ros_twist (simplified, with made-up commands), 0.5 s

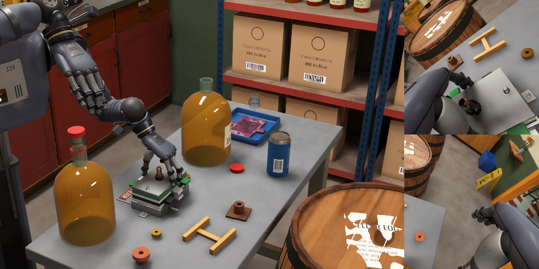R 494 34 459, 0 0 -100, 100 0 0, 96, tips 15 -12 123, 21 106 124, 4 106 125, -13 107 122, -28 104 102. L 395 311 81, 5 -5 -100, -95 -30 -3, 94, tips 15 10 123, 23 -96 127, 6 -101 125, -10 -42 56, -22 -41 51. Camera 1517 -562 987, -65 60 -47, 68 73 0

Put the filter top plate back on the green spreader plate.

right_twist: {linear: {x: 0.000, y: 0.000, z: 0.000}, angular: {x: 0.00, y: 0.00, z: 0.00}}
right_gripper: {position: 0.096}
right_thumb: {thumb_x: 0.000, thumb_y: 0.000, thumb_z: 0.000}
right_index: {index_x: 0.000, index_y: 0.000, index_z: 0.000}
right_middle: {middle_x: 0.000, middle_y: 0.000, middle_z: 0.000}
right_ring: {ring_x: 0.000, ring_y: 0.000, ring_z: 0.000}
right_little: {little_x: 0.000, little_y: 0.000, little_z: 0.000}
left_twist: {linear: {x: 0.005, y: -0.004, z: 0.069}, angular: {x: 0.01, y: 0.01, z: -0.07}}
left_gripper: {position: 0.078}
left_thumb: {thumb_x: 0.000, thumb_y: 0.000, thumb_z: 0.000}
left_index: {index_x: 0.000, index_y: 0.000, index_z: 0.000}
left_middle: {middle_x: 0.000, middle_y: 0.000, middle_z: 0.000}
left_ring: {ring_x: 0.000, ring_y: 0.000, ring_z: 0.000}
left_little: {little_x: 0.000, little_y: 0.000, little_z: 0.000}
